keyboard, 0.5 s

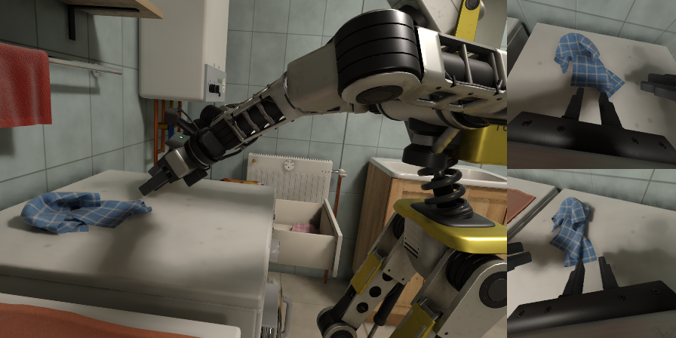R -227 198 763, -61 67 -43, -57 0 82, 27. L -193 189 619, -75 63 19, 25 0 97, 29. Base. Camera 1120, 2 22 98, 100 -8 0

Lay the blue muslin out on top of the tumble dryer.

R> a11 f11 s19 q1 L> a38 f18 s15 q6 l2 x3
